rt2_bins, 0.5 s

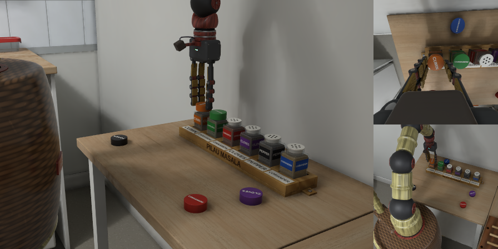R 565 386 112, 0 0 -100, 37 -93 0, 47. Base. Camera 325 -761 416, 16 94 -31, 99 -16 1

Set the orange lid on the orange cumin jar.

0 128 128 126 128 128 128 145 128 128 128
